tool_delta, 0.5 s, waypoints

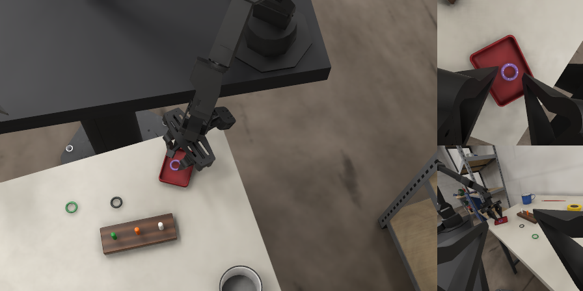R -452 1144 532, 94 6 -33, -33 -1 -95, 66. L -87 1310 525, -29 94 -17, -56 -2 83, 36. Camera 1339, 1 92 39, 100 -1 0

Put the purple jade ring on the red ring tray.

R500500500 L506500431501502501500
